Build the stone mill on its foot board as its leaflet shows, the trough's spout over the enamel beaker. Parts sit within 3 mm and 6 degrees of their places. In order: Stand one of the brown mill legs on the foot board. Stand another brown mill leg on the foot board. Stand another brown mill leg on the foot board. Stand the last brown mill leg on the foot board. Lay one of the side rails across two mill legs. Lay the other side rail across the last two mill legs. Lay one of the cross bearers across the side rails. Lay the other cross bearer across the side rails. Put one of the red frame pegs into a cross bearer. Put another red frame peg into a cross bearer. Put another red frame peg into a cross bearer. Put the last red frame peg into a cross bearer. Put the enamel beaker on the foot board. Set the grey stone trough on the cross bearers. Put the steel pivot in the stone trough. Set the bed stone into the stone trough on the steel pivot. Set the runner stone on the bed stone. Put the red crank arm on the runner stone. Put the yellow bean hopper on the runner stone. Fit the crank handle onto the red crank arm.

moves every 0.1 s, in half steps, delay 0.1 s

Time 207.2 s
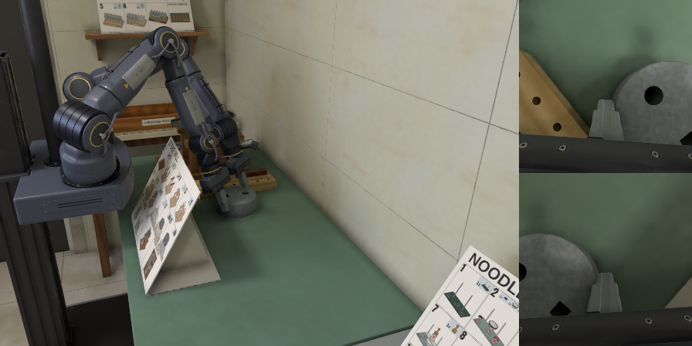C524 R475674565530594484459498409000e429546582 L491674601532594487461501408000e429562641

hold
L489498477497504501500
hold
R508496524 L487496476
R509480527 L488480474
R509460527 L486460474
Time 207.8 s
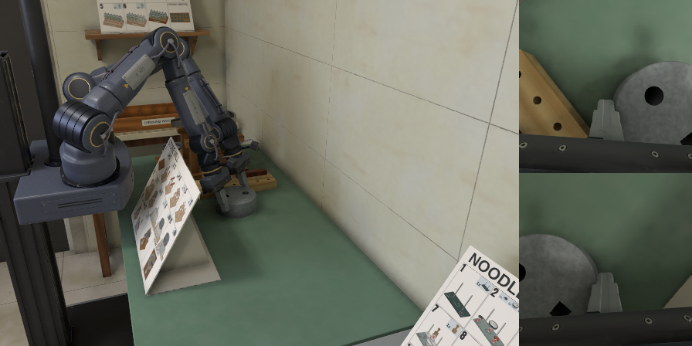C524 R475674565530594483459497409000e429546582 L491674601532594488461502408000e429561639

R511436528 L489434472
R511420529506494494500 L486422474496502501500
R516412533506484494500 L481416482496490501500e472448513
R520406539506472496500 L471410492496480501500
R520402544506466496500 L467406497494474500500
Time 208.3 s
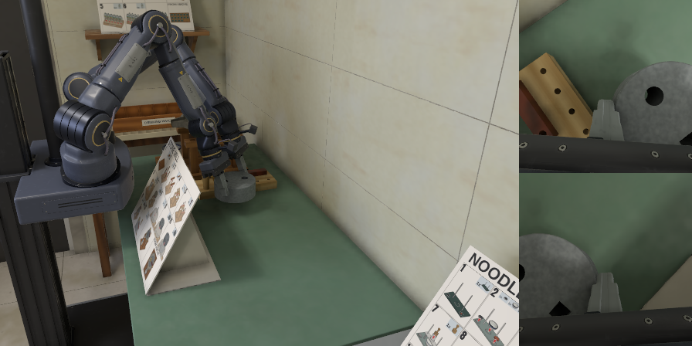C524 R476659566530594485464497407000e423535576 L489658604532594491467502405000e424551642

R519404547506466496500 L467406498494472500500
R518404551506466496500 L466406500494474498500
R516404555508466496500 L468408501494474498500
R514402556508464496500 L468406499494474498500
R511404557508464496500 L469406497494474498500
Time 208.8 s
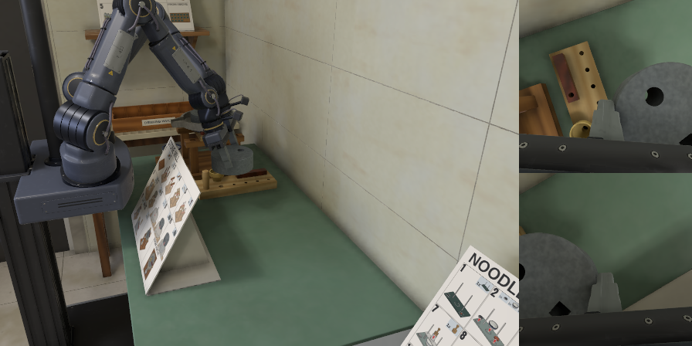C524 R479637572532594495492497400000e417519559 L482636612533594501496502400000e411533642

R508408567506466496500 L469410504494474498500
R504412576506466496500 L466414511495474496500
R498422589508466496500 L465424521495474496500
R493428600508464496500 L462432529495472496500
R488438608507464498500 L461440537495474496500e441476517
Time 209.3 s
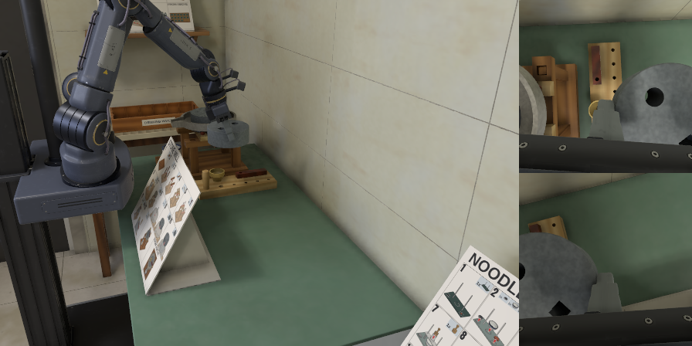C524 R480618584532595504520497402000e414511545 L472618623532594510524503403000e395520644

R483448611507464498500 L461450537495476496500
R478454618507464498500 L461456543495474496500
R476460619507464498500 L463462544495472496500
R473466620509464499500 L465466543495474496500
R470470619509466499500 L467468543496474494500
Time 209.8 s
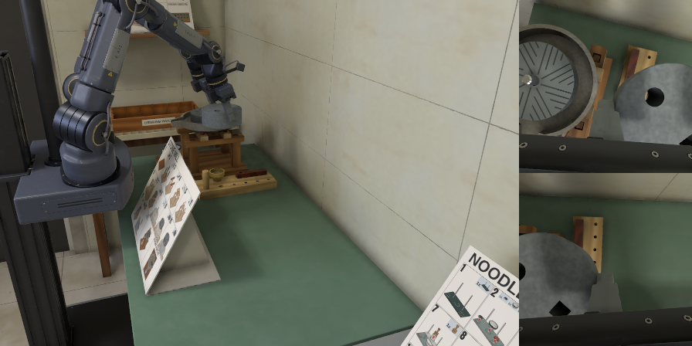C524 R479609607530595513548497412000e416513547 L460609642528594519551503414000e379514647

R467470620507464498500 L469470544498474495500
R464468623507464498500 L468470546498474495500
R463470620508466501500 L472472543496474494500
R459470619508464503500 L473472544496474494500
R456470620508464503500 L475470544498474495500
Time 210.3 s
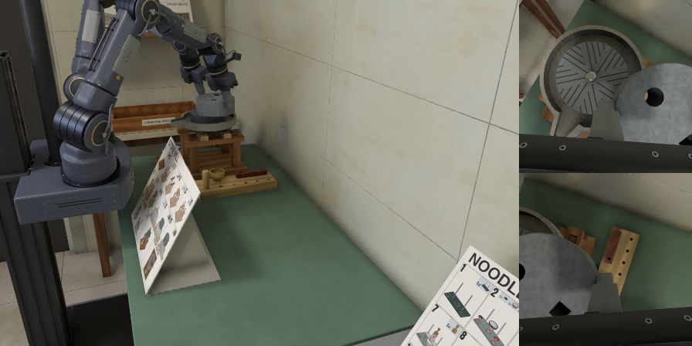C524 R476605632525595521570497429000e421519557 L448605661522594526573502432000e367511648

R455470618508466501500 L478470543498474495500
R452470614508466501500 L480470544498474495500
R451472610508466503500 L483472541498476495500
R452478597508470503500 L490478533498480493500
R453486583508474503500 L497486525498484493500
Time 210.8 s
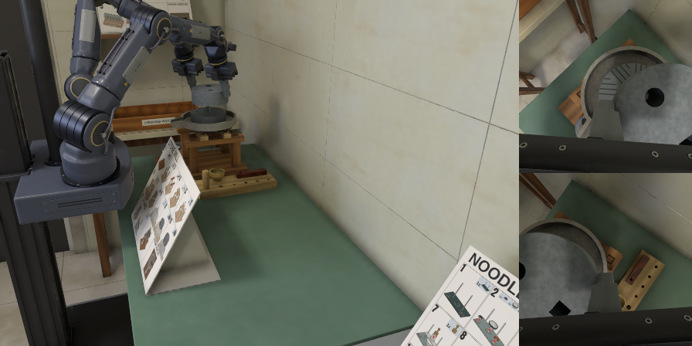C524 R472602657518595527587497450000e425531571 L437602677513594531589503454000e360510648

R458502557507482505500 L506502506498492493500
R464514536507488505500 L515512493498498493500
R467508522 L521508484
R466492517
hold
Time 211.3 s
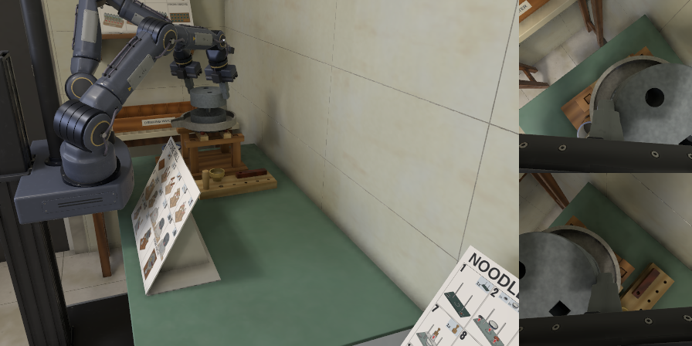C524 R471606665516594529591497458000e427539578 L435606682511594532592503462000e361511649

hold
hold
R467486514504492501500 L523488477498502493500
R468486512504490501500 L523490472499498491500
R466488511
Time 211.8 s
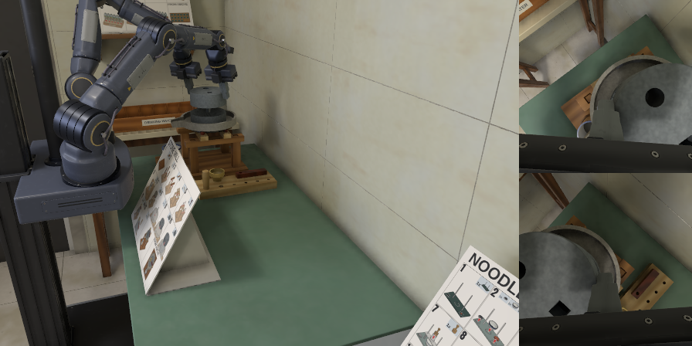C524 R471606665517594529592496460000e427539578 L434606681510594532593503463000e361511649

R465488513505494504500 L525486479
R465490515 L523488483
R465490515 L525490484
R465496513 L525492484
R465498513 L525496484
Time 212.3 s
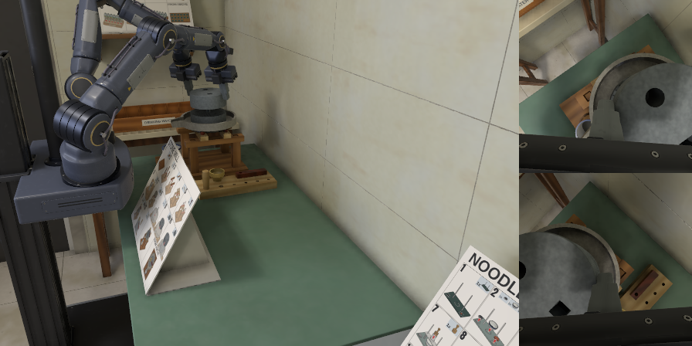C524 R471607665516594529592496461000e427539577 L434608681510594532594502465000e362511649

R465502515 L523500483
R465502515 L525500484
R465504513 L525502484
R467504514 L525502484
R467504516 L523502483
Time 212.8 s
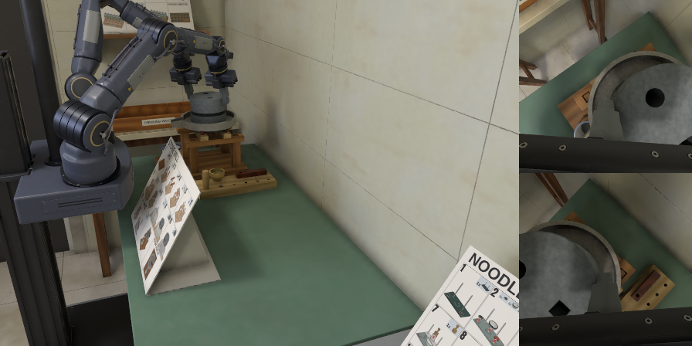C524 R471611664516594529592496461000e427539578 L434612681510594532594502465000e364511650

R465502515 L523502483
R465500513 L525500484
R465498513 L525496484
L525496484
hold
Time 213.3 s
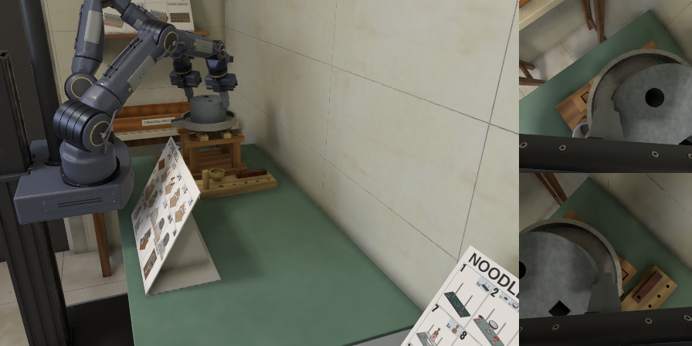C524 R471614665517594529592496461000e428540578 L434614681511594532594502465000e366512650

R465496515
hold
R467496514 L523496485
R478498509501498503500 L516496491499504496500
R487498506 L508498496499502497500
R496498501500500500500 L499496502500502500500
R503498499 L494496504
